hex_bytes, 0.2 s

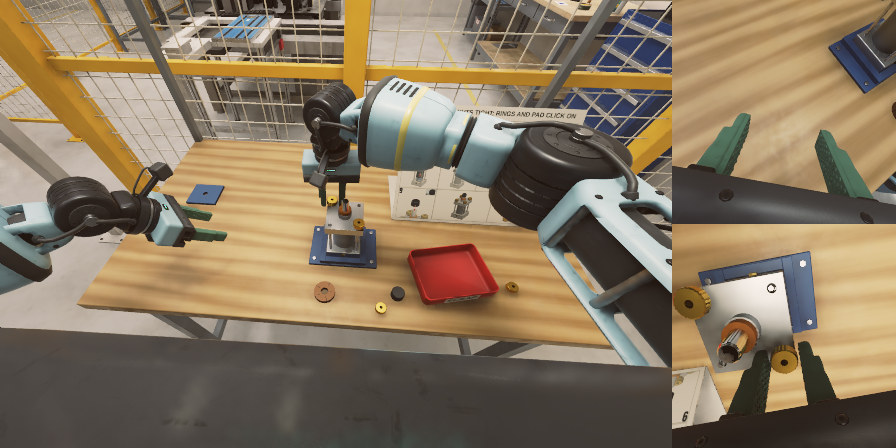R -8 414 397, 0 100 0, -100 0 2, 29. L -272 433 338, 48 77 42, 66 0 -75, 64. Base. Camera 558, 0 78 62, 100 0 0

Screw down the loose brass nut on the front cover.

8008008007FC7FC2E3BD88008008008008008006A6800800800
